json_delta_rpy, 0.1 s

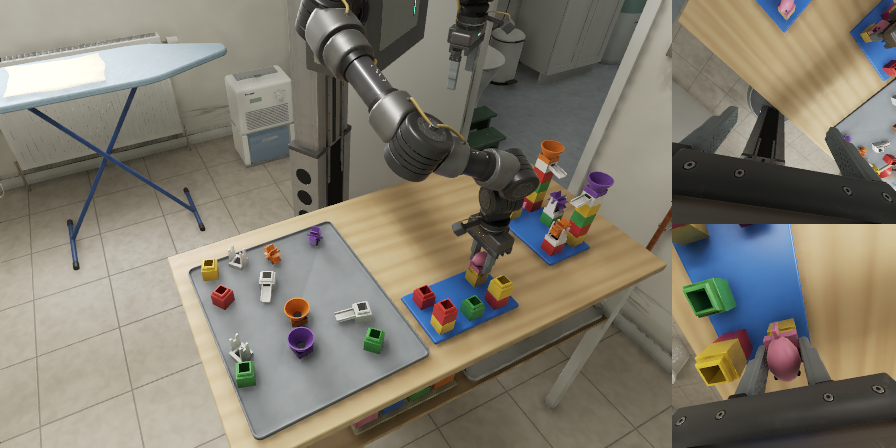R 531 -267 80, 0 0 -100, -85 52 0, 37. L 317 -11 412, 0 0 -100, 0 -100 0, 110. Base. Camera 656 -1144 953, -39 62 -68, 85 53 1

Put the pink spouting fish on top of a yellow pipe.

{"right": {"position": {"x": -0.2, "y": -0.2, "z": -3.9}, "grip": 0.26}}
